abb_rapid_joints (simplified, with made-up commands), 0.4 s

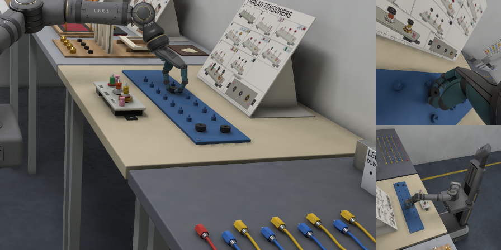R joints 121 -70 93 78 49 60 35, 599 57 24, 0 0 -100, 66 -75 0, 18, tips 13 22 104, 20 52 105, 5 52 105. Torso joints 438. Base. Camera 35 -1536 470, 34 89 -31, 94 -33 8
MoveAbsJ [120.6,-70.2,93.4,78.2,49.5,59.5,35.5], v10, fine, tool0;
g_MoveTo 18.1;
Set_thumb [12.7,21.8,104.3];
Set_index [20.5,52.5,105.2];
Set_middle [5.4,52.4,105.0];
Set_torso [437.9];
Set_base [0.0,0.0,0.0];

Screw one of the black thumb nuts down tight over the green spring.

MoveAbsJ [118.2,-63.7,94.7,83.7,50.7,53.5,21.6], v80, fine, tool0;
g_MoveTo 3.5;
Set_thumb [13.9,36.2,100.4];
Set_index [19.1,44.8,102.7];
Set_middle [5.1,45.5,102.4];
Set_base [0.0,-0.1,0.0];
